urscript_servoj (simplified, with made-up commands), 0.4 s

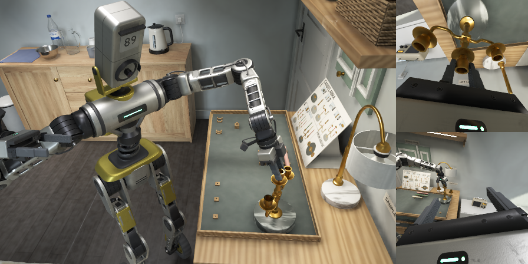R joints -40 54 95 135 -40 62 -41, 260 -298 521, 69 72 -7, 69 -63 36, 110. L joints 109 46 -115 90 81 -68 66, 570 283 252, 39 13 -91, -33 94 0, 29. Torso joints 470. Base. Camera 992 -391 983, -64 50 -58, 64 76 -6
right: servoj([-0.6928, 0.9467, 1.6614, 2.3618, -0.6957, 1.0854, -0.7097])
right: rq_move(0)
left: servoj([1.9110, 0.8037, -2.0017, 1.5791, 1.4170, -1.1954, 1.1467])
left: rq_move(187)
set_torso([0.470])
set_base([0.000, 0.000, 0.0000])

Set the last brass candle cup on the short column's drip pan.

right: servoj([-0.6931, 0.9468, 1.6603, 2.3622, -0.6964, 1.0845, -0.7101])
left: servoj([1.9117, 0.8022, -2.0189, 1.5753, 1.4262, -1.1743, 1.1458])
left: rq_move(210)
